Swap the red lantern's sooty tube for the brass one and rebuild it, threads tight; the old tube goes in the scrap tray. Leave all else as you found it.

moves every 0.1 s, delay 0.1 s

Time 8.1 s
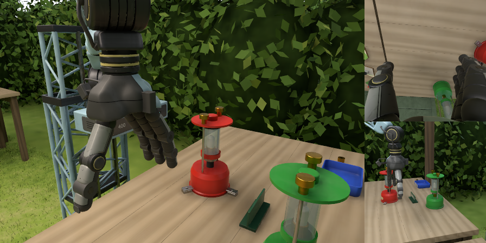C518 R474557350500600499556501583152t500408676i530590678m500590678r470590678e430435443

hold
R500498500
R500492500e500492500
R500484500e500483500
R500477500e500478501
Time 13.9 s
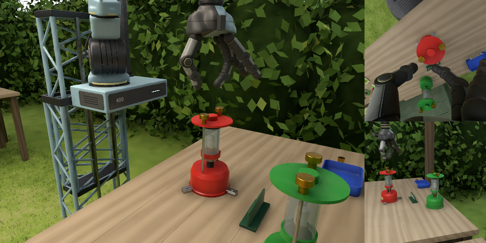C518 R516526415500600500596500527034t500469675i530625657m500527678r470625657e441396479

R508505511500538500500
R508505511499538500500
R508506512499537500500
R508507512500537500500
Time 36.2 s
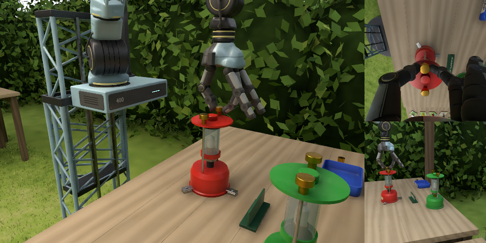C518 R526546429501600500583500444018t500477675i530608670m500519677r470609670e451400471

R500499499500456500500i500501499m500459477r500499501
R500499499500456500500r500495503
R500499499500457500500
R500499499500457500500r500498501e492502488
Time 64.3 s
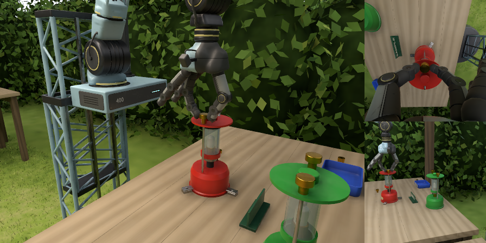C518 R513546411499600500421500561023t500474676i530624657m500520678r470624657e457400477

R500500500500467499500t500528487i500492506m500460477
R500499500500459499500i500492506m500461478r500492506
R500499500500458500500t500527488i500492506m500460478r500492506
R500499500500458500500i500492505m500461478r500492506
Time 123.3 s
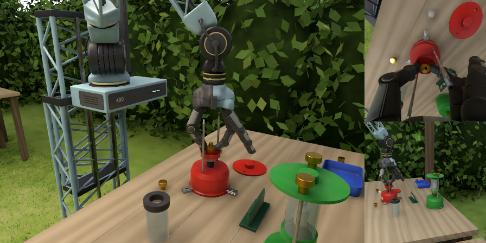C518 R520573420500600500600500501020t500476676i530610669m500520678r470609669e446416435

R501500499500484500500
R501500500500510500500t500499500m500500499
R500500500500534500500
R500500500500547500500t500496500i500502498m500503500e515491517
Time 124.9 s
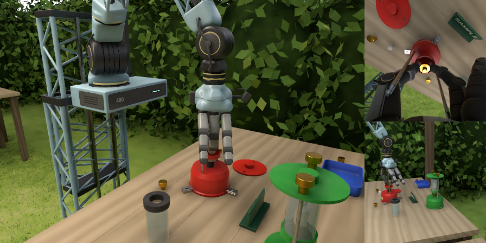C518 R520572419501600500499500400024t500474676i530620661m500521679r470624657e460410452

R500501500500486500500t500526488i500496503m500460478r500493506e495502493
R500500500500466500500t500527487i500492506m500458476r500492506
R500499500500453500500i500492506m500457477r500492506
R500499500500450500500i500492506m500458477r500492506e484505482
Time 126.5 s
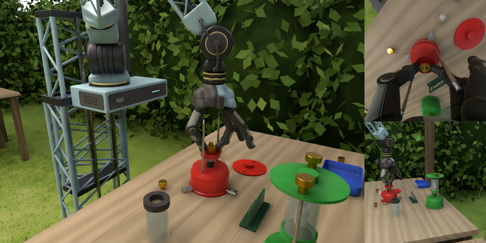C518 R520572419500600500599500511025t500474675i530607670m500522678r470608669e445417435

R500500500500551500500
R500500500500550501500t500500501i500508494m500502501r500508495e515493518
R500500500500550501500i500513491m500502501r500511493
R500500500500550500500t500499501i500516488r500514489
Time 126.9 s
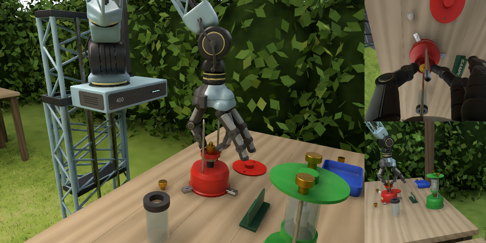C518 R520573419500600500579500438030t500471675i530609669m500524677r470610668e452413443

R500499501499550500500t500502500m500497500
R500500501499549501500t500505500m500495500e514495515
R500500500500536501500
R499500499500516500500t500505500m500501500
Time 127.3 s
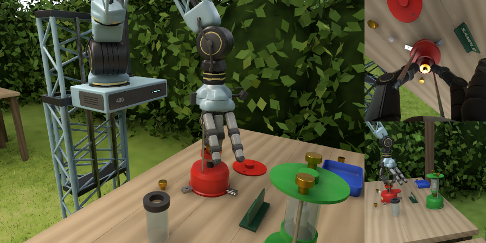C518 R520572420500600500514500401027t500473676i530624657m500523678r470623657e458410450

R500500500500490500500t500501500m500498500
R500500500500466500500t500512496i500498502m500481493r500498502
R500500499500453500500t500522491i500494505m500465484r500496504
R499500500500449499500t500528487i500491508m500458477r500493506
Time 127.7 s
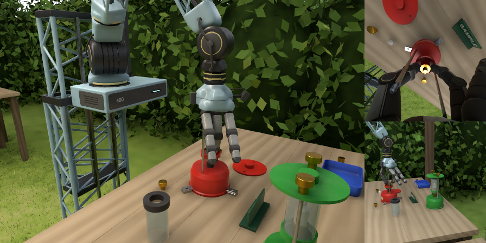C518 R520573420500600500523500403022t500476676i530624657m500521678r470624657e458411449

R499499500500449499500i500492506m500460478r500492506e482506481
R499499499500449500500t500529487i500492506m500459478r500492506
R500499499501450500500i500492506r500492506
R500499499501450500500t500527488i500493505m500461479r500493505
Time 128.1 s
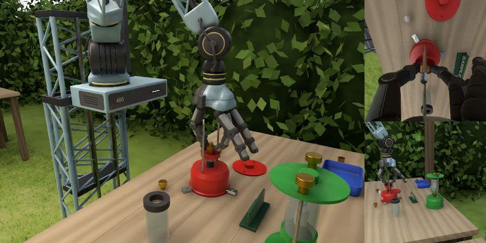C518 R520573420500600500585500447020t500477675i530614665m500520677r470615664e451413442

R500499498500450499500t500514495i500499501m500480492r500499501e481511479
R500499498500450499500t500500499i500504497m500499500r500505497
R500499498500463500500t500499500i500505496m500501500r500505496
R501499498500483500500i500504496
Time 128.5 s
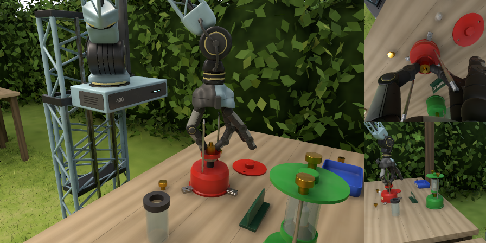C518 R520573420500600500598500520022t500476676i530612668m500521678r470613667e444417433

R501500500500509500500t500499500i500505496m500499499
R500500500500534500500t500499500i500503498m500501500
R500500500500547500500t500497500m500503500e515491517
R500500500500550500500i500505496
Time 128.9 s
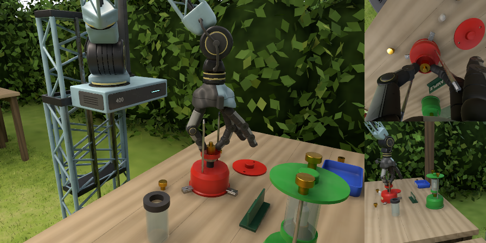C518 R520573419500600500599500511025t500474676i530611668m500522678r470615664e445417435

R500500500500550500500
R500500501500550501500m500502500r500504497
R500500501500550501500r500506496e514494517
R500500500499550500500i500512490m500500501r500509493
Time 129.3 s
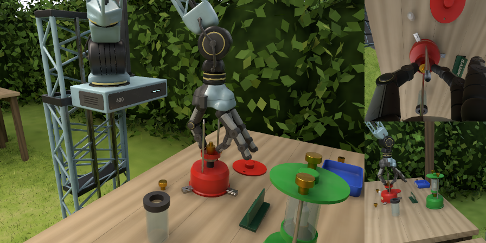C518 R520573419500600500579500439031t500471676i530612667m500525678r470616663e452413443

R499499499499550500500t500504500m500496500r500506495
R500499501500550500500t500505500m500495500
R500500500500536500500t500505500m500494500
R500500500500516500500t500505500i500504496m500498500
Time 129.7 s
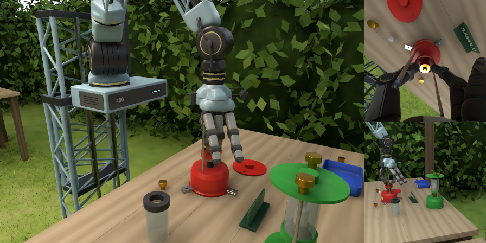C518 R520572419501600500514500401026t500474676i530621661m500523678r470624657e458410451

R500500500t500506498i500503497m500490496r500499501
Rt500516493i500499500m500474488r500495504
Rt500526488i500496503m500460479r500493506
R500500500500486500500t500527487i500494505m500459477r500492506e495501493
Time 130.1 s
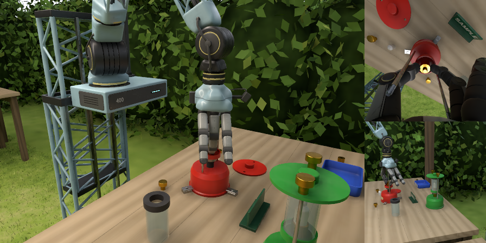C518 R520573419501600500499500400021t500476676i530620662m500521678r470623658e460410452

R500499500500466500500t500528487i500495504m500458477r500492506
R500499500500453500500i500496503r500492506
R500499500500449500500r500492505e484506482
R500499499500449500500i500497502r500492505
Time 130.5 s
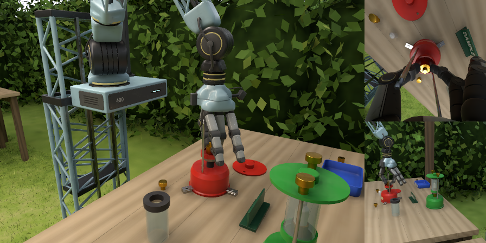C518 R520573420500600500532500405020t500477675i530612667m500520677r470614665e456411448

R500499499501450500500r500492505
R500499499501451500500r500492505
R500499499501450499500t500526488i500499500m500460479r500493504e482509479
R500499499500450499500t500513495m500480492r500499500
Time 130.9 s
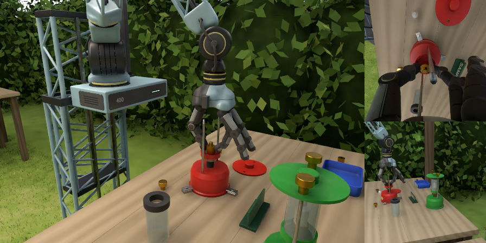C518 R520573420500600500593500464020t500477675i530608670m500520677r470603672e450414440

R501499499500450500500t500499500i500501500m500499500r500505497e482512478
R501499499500464500500i500501500m500501500
R500499498500484500500
R500500500500510500500t500500499
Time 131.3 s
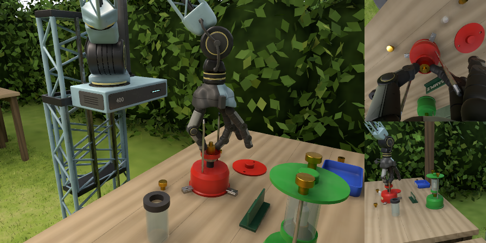C518 R520573420500600500595500531024t500475676i530609670m500522678r470605671e442418432

R500501501500534500500t500499500m500500499
R500500500500547500500t500498500m500502500
R500500500500551500500t500498500m500503500e515491518
R500500500500551500500m500502500
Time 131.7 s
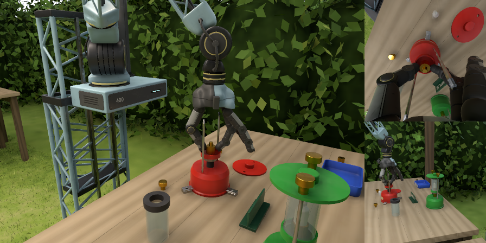C518 R520573419500600500600500492026t500473675i530608670m500523678r470606670e447415437

R500500500500550501500
R500499501500550501500i500507495m500501500r500508495
R500499501500550500500i500510492r500518487
R500500500500550500500t500503500i500515487m500497500r500517488e512495515
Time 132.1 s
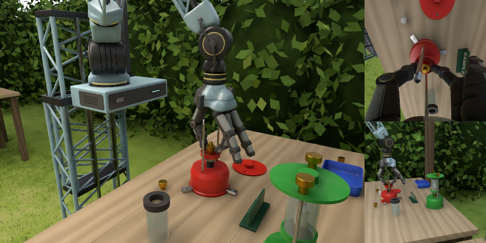C518 R520573419500600500565500424030t500472675i530609669m500525678r470608669e454412445

R500500500500549500500t500504500m500496500
R500500500499536500500m500496500
R500499500499516500500t500499500m500496500
R500500500500490500500t500505499i500506495m500492498
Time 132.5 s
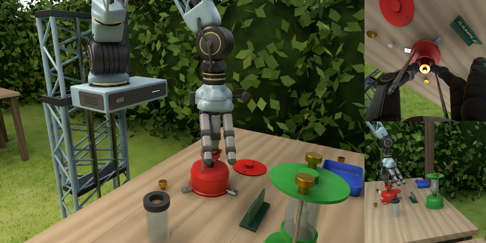C518 R520572419501600500503500400025t500474676i530618662m500523678r470625657e459410451

R500500500500465500500t500515495i500502498m500476490r500496503
R499500500500452500500t500526489i500498502m500463480r500492506e486505482
R499500500500450500500t500528487i500492506m500460478r500493506
R499500500501450500500t500528487i500492506m500459478r500492506
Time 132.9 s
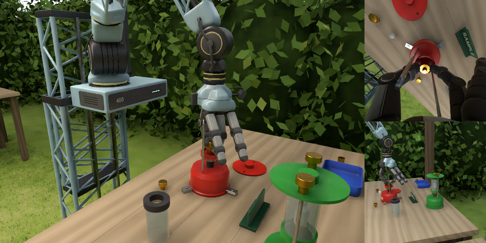C518 R520572419500600500533500406021t500476675i530621660m500520677r470622659e456411448

R499499499500450500500i500492506m500460478r500492506
R500499499500450500500t500527488i500492505r500492506e482509480
R500499499500450500500t500526489i500492505m500461480r500493505
R500499498501450500500t500513495i500499501m500480492r500499501
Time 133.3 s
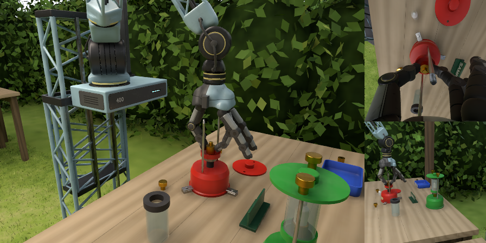C518 R520573420500600500589500455020t500477675i530612668m500520677r470612667e450414440

R500499498501450500500t500499500i500506497m500499500r500504497
R500499498500463499500m500501500
R500500498500484500500
R501500500500510500500t500500499i500496502e502500500
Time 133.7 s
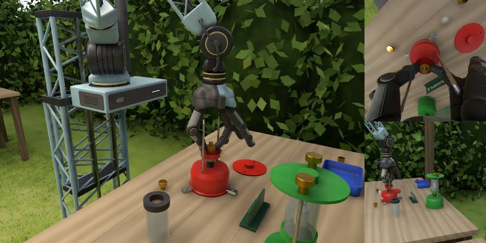C518 R520572420500600500595500531024t500475675i530612668m500522678r470612667e443418432

R501500500500534500500t500499500m500500499
R500500500500547500500t500498500i500502498m500501500
R500500501500550500500t500498500i500503498m500502500
R500500500500550500500i500505497m500501500
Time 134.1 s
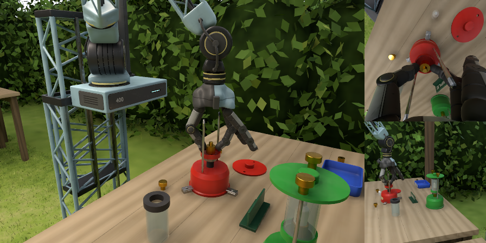C518 R520573419500600500600500492026t500473675i530604673m500523677r470613666e446416436

R499500500500550501500e515493518
R500500500500550501500i500513490m500502500r500505496
R500500500500550500500t500499501i500518486m500501501r500512491
R500499500499550500500t500502501m500497501e514494517
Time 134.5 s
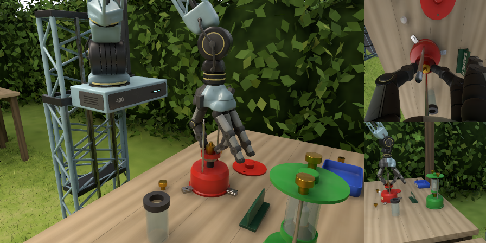C518 R520573419500600501566500425029t500472675i530609669m500524677r470614665e453412445

R500499500499550501500t500504500
R500500500500537501500t500505500m500494500
R500500501500516500500t500505500m500494499
Rt500505498i500501499m500489496r500499501
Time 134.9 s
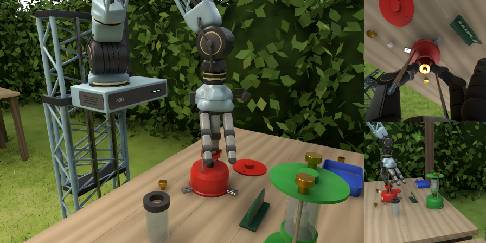C518 R520572419500600500507500400025t500474676i530623658m500522679r470624657e459410451

Rt500515494i500497502m500474488r500494505
R500500500t500525488i500494505m500460478r500493506
R500500500500486500500t500527487i500492507m500458476r500492506
R500499500500466500500t500527488i500493505m500458477r500492506
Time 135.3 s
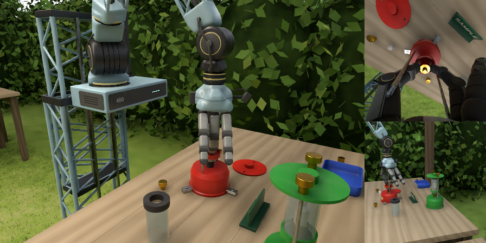C518 R520573419500600500499500400020t500476675i530618663m500520678r470620661e459410452

R499499500500453500500i500495504r500492506e485504484
R499499500500449500500i500495503r500492505
R500499499501450500500i500494504r500492505
R500499499501450500500r500492505
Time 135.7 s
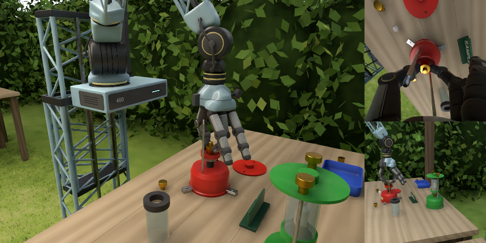C518 R520573420500600499550500414020t500477675i530611668m500520678r470612667e455412446

R500499499501450499500i500495503r500492505e481508479
R500499499501450499500t500526489i500497501m500460479r500492504
R500499499500450500500t500513496i500500499m500479492r500499500
R500499499500450500500t500499500i500503498m500499500r500505497e482512479
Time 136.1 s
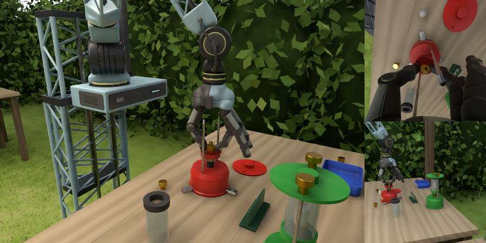C518 R520573420500600500598500482020t500477675i530604673m500520678r470600674e447415438

R501499499500463500500i500503499m500500499
R500500498500484500500i500501500m500501500
R501500500500510500500t500500499i500500501
R500500500500534500500t500499500m500500499
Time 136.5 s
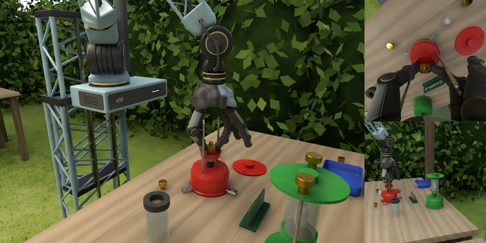C518 R520573419500600500594500534024t500475675i530607671m500522678r470605671e442418432

R500500500500547500500t500497500m500502500e515491517
R500500501500550500500m500502500
R500500500500550500500t500497500
R500500500500550501500t500499500i500504497m500502500r500505497
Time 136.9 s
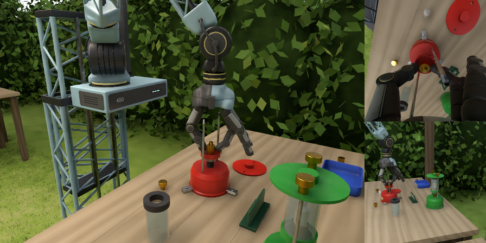C518 R520573419500600500596500473028t500472675i530607671m500523678r470605671e448415438

R500499500500550501500i500509493m500502500r500512492
R500499500500550500500t500499500i500518486m500500501r500519486e513494516
R500500500499550500500t500503500i500515488m500496500
R500501500500550500500t500504501m500495500
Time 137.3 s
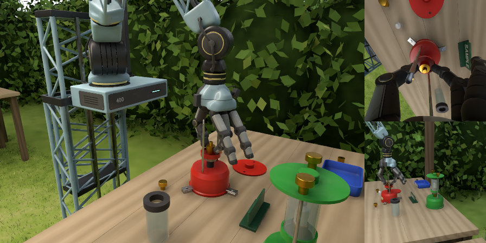C518 R520572419500600500550500413031t500471675i530616664m500525678r470617663e455411447

R500500501500537500500m500494500
Rt500504500m500499500
R499500500500489500500t500506500
R500500500500466500500t500507498i500499501m500488496r500499501e489504487
